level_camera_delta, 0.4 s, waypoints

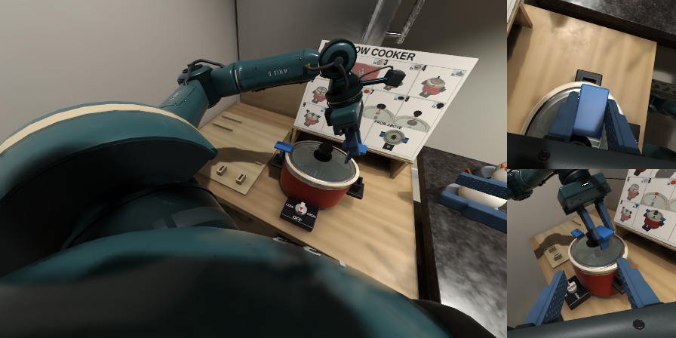R 329 224 153, -51 32 80, 84 0 54, 60. L 256 280 322, 47 85 -25, -47 0 -88, 31. Base. Head 50 49. Camera 504, 0 75 66, 100 0 0

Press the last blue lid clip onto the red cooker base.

R501500500 L550531474501499500487 B500500500
